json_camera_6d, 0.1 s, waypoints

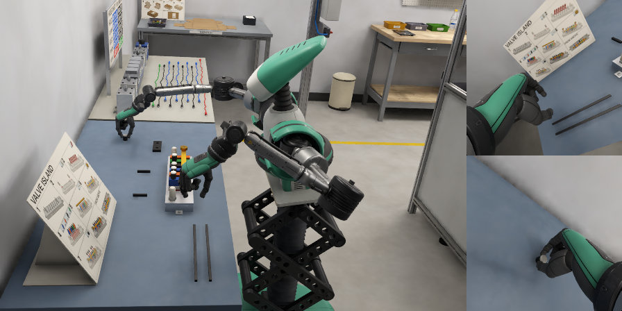R -481 -91 2107, -8 90 42, -100 -7 -4, 6, tips 15 31 124, 16 59 125, 6 44 74, -10 41 65, -21 39 59. L -109 105 1320, -7 89 44, 99 2 11, 18, tips 15 -24 124, 15 -70 126, 6 -43 74, -10 -40 66, -21 -39 59. Base. Camera 897, 7 -90 -44
{"right": {"position": [-0.481, -0.091, 2.107], "rotation": [0.012, 0.423, -0.906, -0.997, -0.067, -0.044], "gripper": 0.006, "thumb": [0.015, 0.031, 0.124], "index": [0.016, 0.059, 0.125], "middle": [0.006, 0.044, 0.074], "ring": [-0.010, 0.041, 0.065], "little": [-0.021, 0.039, 0.059]}, "left": {"position": [-0.109, 0.105, 1.320], "rotation": [-0.095, -0.447, 0.890, 0.993, 0.017, 0.114], "gripper": 0.018, "thumb": [0.015, -0.024, 0.124], "index": [0.015, -0.070, 0.126], "middle": [0.006, -0.043, 0.074], "ring": [-0.010, -0.040, 0.066], "little": [-0.021, -0.039, 0.059]}, "base": [0.000, 0.000, 0.000]}

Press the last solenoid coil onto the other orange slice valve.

{"right": {"position": [-0.480, -0.108, 2.099], "rotation": [0.020, 0.422, -0.906, -0.998, -0.052, -0.047], "gripper": 0.000, "thumb": [0.017, 0.048, 0.119], "index": [0.019, 0.043, 0.119], "middle": [0.007, 0.044, 0.068], "ring": [-0.010, 0.041, 0.061], "little": [-0.020, 0.040, 0.054]}, "left": {"position": [-0.109, 0.105, 1.321], "rotation": [-0.092, -0.446, 0.890, 0.994, 0.017, 0.111], "gripper": 0.019, "thumb": [0.015, -0.023, 0.124], "index": [0.015, -0.070, 0.126], "middle": [0.006, -0.044, 0.074], "ring": [-0.010, -0.040, 0.066], "little": [-0.021, -0.039, 0.059]}, "base": [0.000, 0.000, 0.000]}
